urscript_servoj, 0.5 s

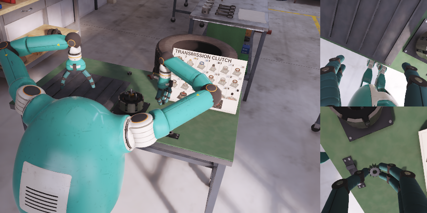R joints 109 69 -69 103 101 -95 76, 500 -199 113, 0 0 -100, 96 -29 0, 20, tips 0 -18 145, 12 19 146, -12 19 147. L joints 108 81 -56 125 -67 100 6, 383 210 168, 0 -1 -100, 39 -92 1, 126, tips 0 75 145, 12 -74 146, -12 -74 146. Torso joints 415. Base. Camera -718 -490 945, 80 20 -57, 29 -95 8
servoj([1.8975, 1.2076, -1.2040, 1.7914, 1.7611, -1.6578, 1.3214]) # right
rq_move(214) # right
set_thumb([0.000, -0.018, 0.145]) # right
set_index([0.012, 0.019, 0.146]) # right
set_middle([-0.012, 0.019, 0.147]) # right
servoj([1.8919, 1.4159, -0.9810, 2.1791, -1.1652, 1.7481, 0.1038]) # left
rq_move(0) # left
set_thumb([0.000, 0.075, 0.145]) # left
set_index([0.012, -0.074, 0.146]) # left
set_middle([-0.012, -0.074, 0.146]) # left
set_torso([0.415])
set_base([0.000, 0.000, 0.0000])

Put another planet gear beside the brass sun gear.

servoj([2.0251, 0.8915, -1.2238, 1.5935, 1.7677, -1.6971, 1.6558]) # right
rq_move(244) # right
set_thumb([0.000, -0.006, 0.141]) # right
set_index([0.012, 0.010, 0.144]) # right
set_middle([-0.012, 0.008, 0.143]) # right
servoj([1.8909, 1.4166, -0.9808, 2.1794, -1.1652, 1.7468, 0.1033]) # left
set_thumb([0.000, 0.076, 0.145]) # left
set_base([0.000, 0.000, -0.0001])
